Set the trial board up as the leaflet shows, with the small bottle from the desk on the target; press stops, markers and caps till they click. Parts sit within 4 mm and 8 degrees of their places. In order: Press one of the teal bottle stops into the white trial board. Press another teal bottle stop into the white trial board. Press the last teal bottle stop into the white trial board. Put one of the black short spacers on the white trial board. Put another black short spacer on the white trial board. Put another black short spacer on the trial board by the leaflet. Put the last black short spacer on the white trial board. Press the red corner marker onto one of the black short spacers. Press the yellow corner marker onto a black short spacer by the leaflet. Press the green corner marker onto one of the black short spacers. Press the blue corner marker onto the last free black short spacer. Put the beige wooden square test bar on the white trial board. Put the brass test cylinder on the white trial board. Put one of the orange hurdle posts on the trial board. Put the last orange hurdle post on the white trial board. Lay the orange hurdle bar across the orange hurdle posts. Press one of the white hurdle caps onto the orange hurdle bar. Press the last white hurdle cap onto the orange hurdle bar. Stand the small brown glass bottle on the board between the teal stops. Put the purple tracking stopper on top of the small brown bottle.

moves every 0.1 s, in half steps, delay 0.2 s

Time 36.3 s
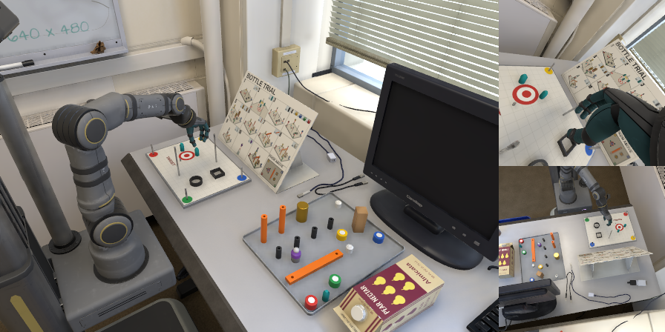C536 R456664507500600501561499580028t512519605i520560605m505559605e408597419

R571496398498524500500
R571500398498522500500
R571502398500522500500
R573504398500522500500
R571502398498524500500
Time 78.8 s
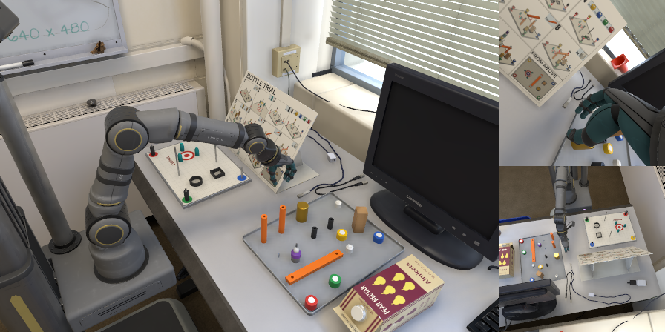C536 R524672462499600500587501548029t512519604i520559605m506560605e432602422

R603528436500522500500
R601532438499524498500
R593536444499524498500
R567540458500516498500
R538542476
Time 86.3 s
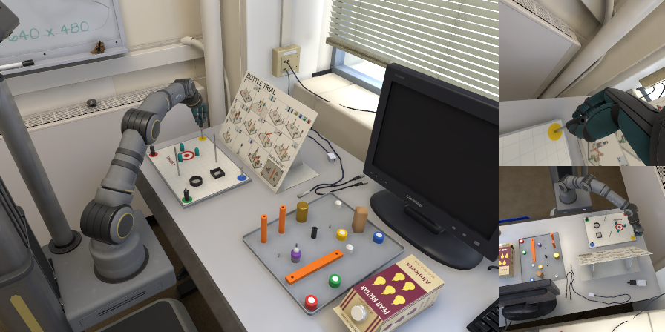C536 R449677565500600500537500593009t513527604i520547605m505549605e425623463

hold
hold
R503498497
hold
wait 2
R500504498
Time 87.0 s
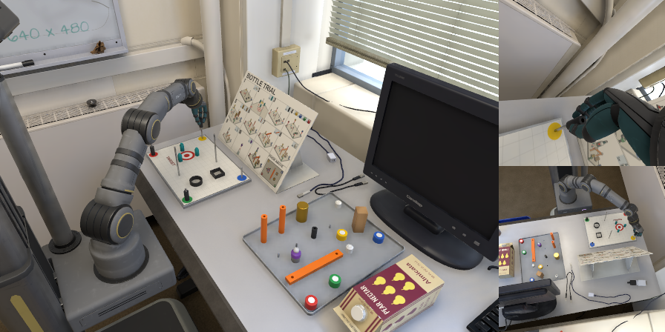C536 R450677565500600500537500593009t513527604i520547605m505549605e425623463

R500510498t499505499i499497499
R500514500
R502514500
hold
hold
hold
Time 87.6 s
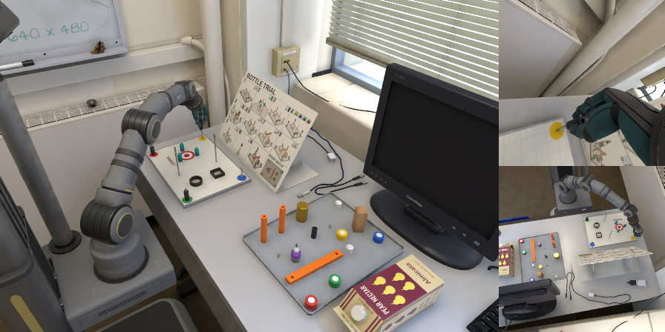C536 R450679565500600500537500593009t512527604i520547605m505549605e425623464

hold
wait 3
R500510498
R500522498
R500536498
R500542498
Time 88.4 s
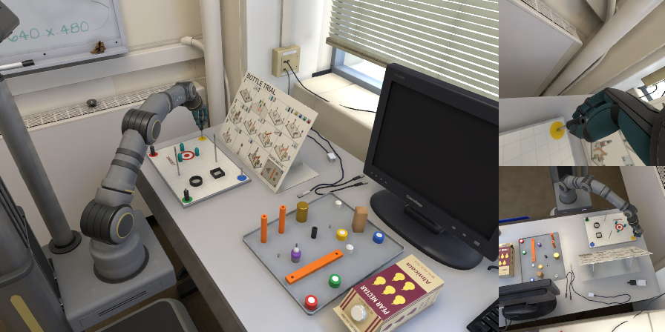C536 R450680565500600500537500593009t511527604i520547605m505549605e425623464

R500542498
R500536498t501506499
R500522498m500496498
R502510499t501505499m500497498
R502500499t500501500i500499500m500499500
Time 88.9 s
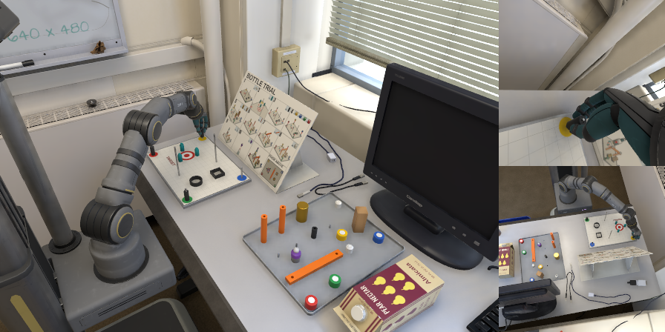C536 R450689565500600500537500593009t512527604i520547605m505550605e425625465

R502494499t500499500i500501500m500501500
R500494498t500498500i500501500m500501500
Rt500498500i500502500m500502500
Rt500497500i500502500m500503500
Rt500495500i500507500m500506500
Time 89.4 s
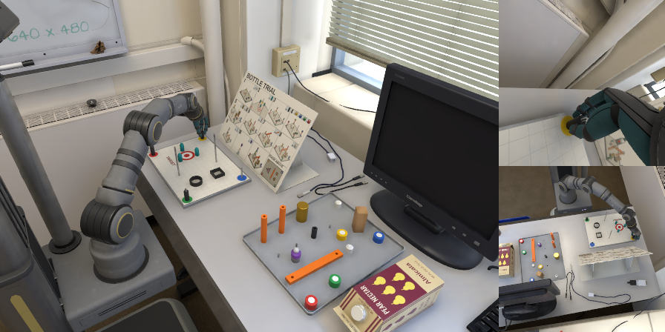C536 R450690565500600500537500593011t512526605i520549605m505551605e425625465

Rt500497500i500507500
Rt501498500
R502494499
R502474499
R506448493t500498500i500502500m500502500
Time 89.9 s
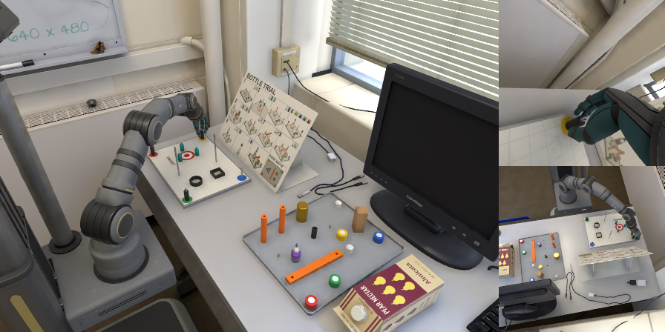C536 R450690565500600500537500593022t512522605i520556605m505557605e425625465

R521428482500502500500t500497500i500503500
R541418466500506500500m500502500
R565432443500514500500
R581450427500520500500
R590464414500522500500
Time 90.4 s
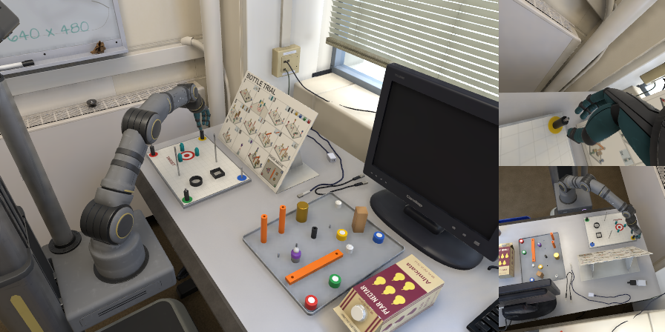C536 R453678562500600500539500592027t512520605i520559605m505559605e426621461

R591470411500520500500
R588472406498520500500
R585474403498522500500
R581478400500522502500
R578482395500522502500
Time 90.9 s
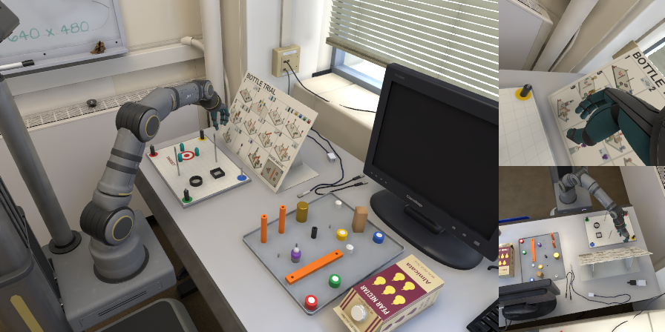C536 R473669543500600501553499585028t512519605i520560605m505559605e428611448

R576486395500522500500
R573490392498522500500
R571494391498520500500
R569498389498520500500
R569504389500522500500
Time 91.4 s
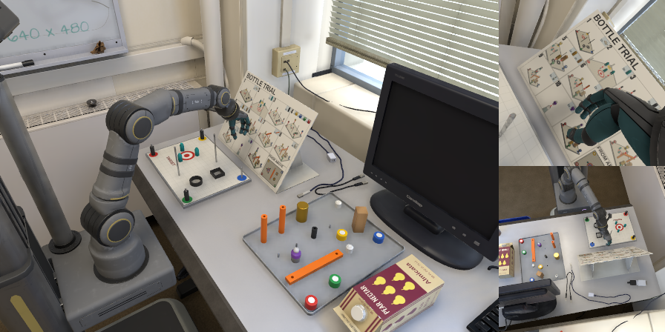C536 R491665519500600501567499574028t512519605i520560605m505559605e428604436

R567508389500522502500
R567510389500522502500
R565512388498522500500
R565514388498522500500
R565516388500520500500
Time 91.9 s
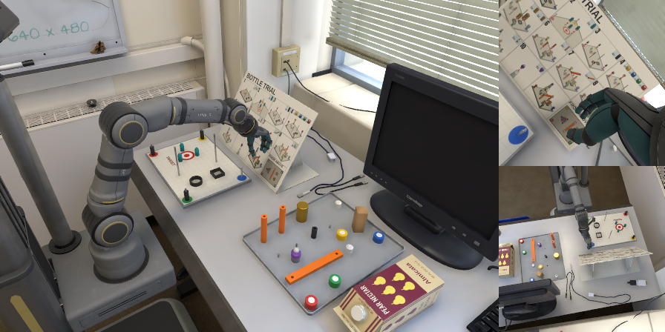C536 R507666493500600501579500561028t512519605i520560605m505559605e427601428

R565518388500520500500
R565520388498522500500
R567522390498522500500
R568524393500522500500
R568530393500520500500
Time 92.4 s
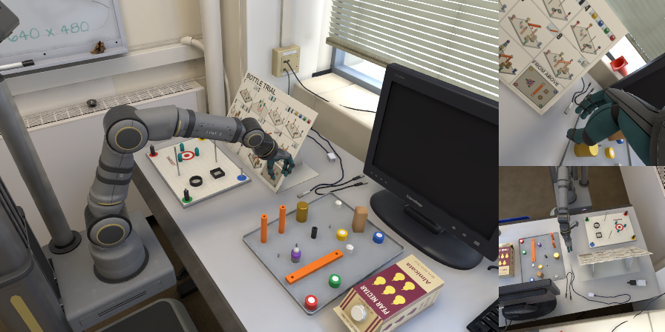C536 R522670466500600500588500547028t512519605i520560605m505559605e430602423

R568532395500520500500
R567538399500520500500
R561540406500520500500
R545544432499514498500
R526544459499508498500
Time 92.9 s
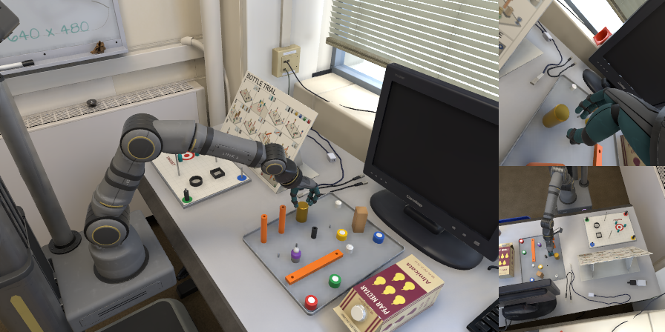C536 R538677441499600500595501531028t512519605i520560605m505559605e440606420

R512530484
R503514495500502500500
hold
R500500500
hold
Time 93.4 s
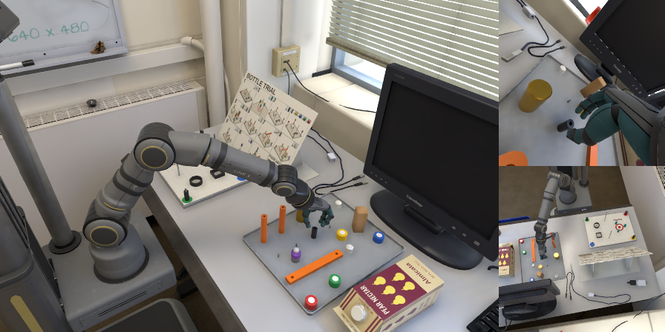C536 R544685431500600500597500524028t512519605i520560605m505559605e447610418

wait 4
R500500502
hold
hold
hold
R500514500
